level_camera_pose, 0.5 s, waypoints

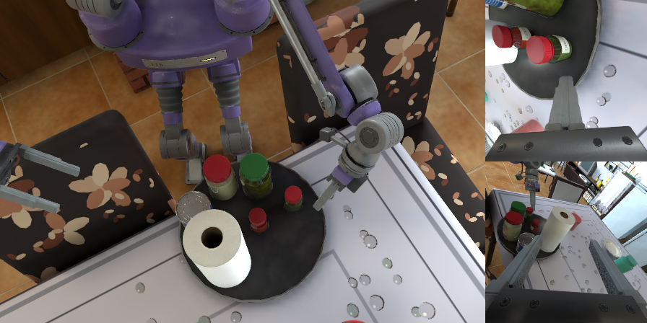R -396 789 315, 90 35 -26, -11 -40 -91, 80. L 69 1064 364, -45 84 -29, 55 52 66, 0. Camera 1133, -9 91 41, 100 10 0
R401697329590535474489460409080 L517766341455584471555552566000

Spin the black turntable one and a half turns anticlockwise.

L513770317452583470554555564000
